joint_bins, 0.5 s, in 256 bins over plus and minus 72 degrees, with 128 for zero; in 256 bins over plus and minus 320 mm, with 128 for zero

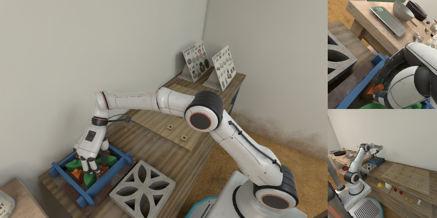R joints -18 44 63 13 96 -134, 628 340 101, -3 6 -100, -38 92 7, 10, tips 21 51 176, 34 81 177, 9 82 177, -14 61 80, -31 59 72. Torso joints 418. Base. Camera 165 440 736, 52 -58 -63, -74 -67 1

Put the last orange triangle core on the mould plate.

128 128 128 128 128 128 75 128 123 128 128 135 128 128 134 128 128 127 132 128 127 131 128 128 128 128
